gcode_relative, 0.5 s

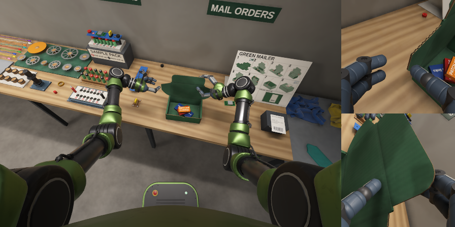R 675 -168 218, 66 72 -22, 54 -26 80, 46, tips 0 -32 146, 12 31 147, -12 31 147. L 703 89 172, 49 -68 -55, -82 -58 -1, 32, tips 0 25 145, 12 -24 146, -12 -24 146. Base. Head 0 60. Camera 102 1 878, 49 0 -87, 0 -100 0

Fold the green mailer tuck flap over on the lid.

T1 G91 G1 X-30.9 Y0.6 Z1.5 A-22.5 B-25.1 C9.9 S45.8
T1 M100 (index) 0.0 0.5 -1.0
T2 G91 G1 X-0.3 Y0.0 Z0.2 A0.0 B0.0 C0.0 S32.1
